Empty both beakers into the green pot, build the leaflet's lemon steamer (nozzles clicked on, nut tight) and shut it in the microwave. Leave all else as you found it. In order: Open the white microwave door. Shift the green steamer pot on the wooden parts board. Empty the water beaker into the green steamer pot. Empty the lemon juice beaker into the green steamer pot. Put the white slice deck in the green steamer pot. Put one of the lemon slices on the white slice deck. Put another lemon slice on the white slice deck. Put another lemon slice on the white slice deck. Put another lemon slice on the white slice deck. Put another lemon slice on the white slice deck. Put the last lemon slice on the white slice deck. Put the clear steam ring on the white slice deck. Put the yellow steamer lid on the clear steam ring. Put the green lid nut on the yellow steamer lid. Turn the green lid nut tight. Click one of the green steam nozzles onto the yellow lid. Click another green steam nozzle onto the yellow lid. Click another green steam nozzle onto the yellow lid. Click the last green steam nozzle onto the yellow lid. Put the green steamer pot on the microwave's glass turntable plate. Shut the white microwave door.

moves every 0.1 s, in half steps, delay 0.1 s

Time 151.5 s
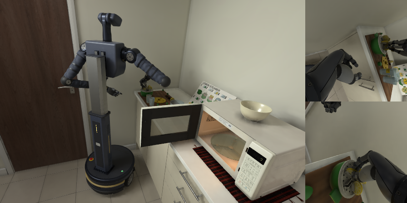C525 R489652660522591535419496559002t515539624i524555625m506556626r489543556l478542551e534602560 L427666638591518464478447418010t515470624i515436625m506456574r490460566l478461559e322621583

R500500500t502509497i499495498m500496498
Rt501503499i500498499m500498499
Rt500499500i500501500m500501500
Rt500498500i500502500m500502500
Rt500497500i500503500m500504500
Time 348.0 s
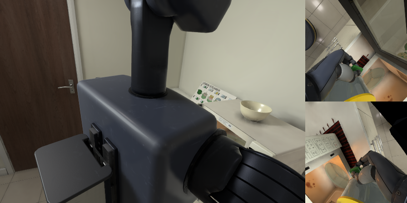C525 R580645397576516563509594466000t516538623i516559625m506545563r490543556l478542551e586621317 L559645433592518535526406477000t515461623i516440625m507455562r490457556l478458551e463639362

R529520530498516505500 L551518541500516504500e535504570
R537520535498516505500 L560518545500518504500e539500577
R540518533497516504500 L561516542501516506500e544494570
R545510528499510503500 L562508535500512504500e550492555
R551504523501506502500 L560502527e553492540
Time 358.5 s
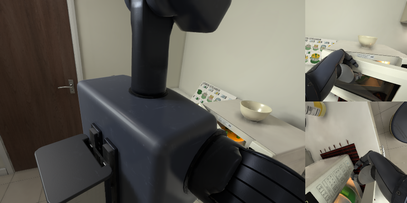C525 R604649367571521568507593465007t515531625i516563626m506543574r490540566l479539559e608610281 L579614433570558459431539438008t515470625i516437626m506457574r490460566l478461559e468634401

L538498500
L531498499
L526500502
L522500502
L517500502
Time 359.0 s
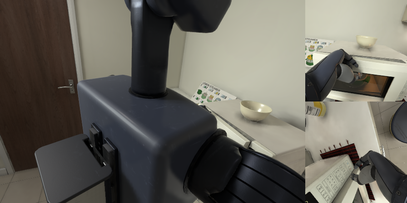C525 R604649367571521568507593464007t515531625i516563626m506543574r490540566l479539559e608610281 L588614433570558459431538438008t515470625i516437626m506457574r490460566l478461559e477633402

L515498503
L515500503
L514500501
L510500502
L505500502
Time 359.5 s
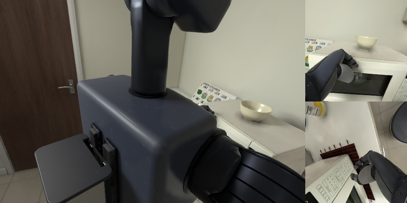C525 R604649367571521568507593464007t515531625i516563626m506543574r490540566l479539559e608610281 L592614434570558459431539438008t515470625i516438625m506457574r490460566l478461559e480633403

Lt500499499
L502500499i499498500
L496498497
L487494493i499497500
L471488488
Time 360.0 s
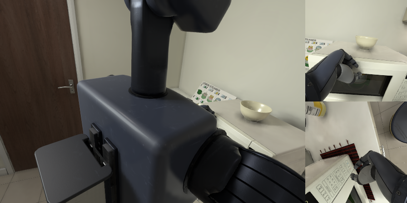C525 R604649367571521568507593464007t515531625i516563626m506543574r490540566l479539559e608610281 L592614434570558459431539438007t515469624i515438625m506457574r490460566l478461559e481633403

L459484483i500499500
L452482482
L449480482
L454480482
L458482484e472504490
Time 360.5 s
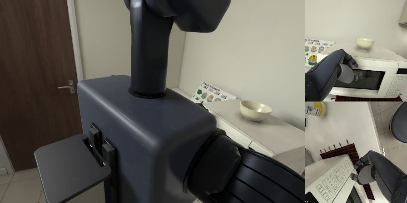C525 R603649367571521568507593465007t515531625i516563626m506543574r490540566l479539559e608610281 L580609429570558459432539438007t515469624i515437625m506456574r490460566l478461559e472634401

L468488487
L479492491
hold
L497498499
hold
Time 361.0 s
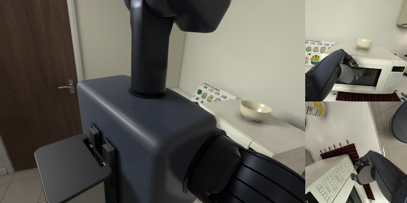C525 R604649367571521568507593465007t515531625i516563626m506543574r490540566l479539559e608610281 L574607427570558459431539438007t515469624i515437625m506456574r490460566l478461559e467635399

hold
hold
L500500500
hold
hold
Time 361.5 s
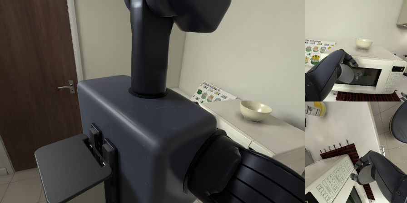C525 R604649367571521568507593465007t515531625i516563626m506543574r490540566l479539559e608610281 L574607427570558459431539438007t515469624i515437625m506456574r490460566l478461559e467635399

hold
hold
hold
hold
hold
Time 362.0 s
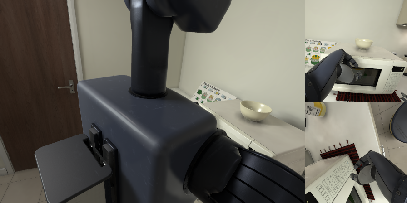C525 R604649367571521568507593465007t515531625i516563626m506543574r490540566l479539559e608610281 L574607427570558459431539438007t515469624i515437625m506456574r490460566l478461559e467635399

hold
hold
hold
hold
hold
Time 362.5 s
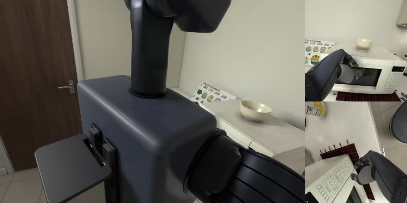C525 R604649367571521568507593464007t515531625i516563626m506543574r490540566l479539559e608610281 L574607427570558459431539438007t515469624i515437625m506456574r490460566l478461559e467635399

done
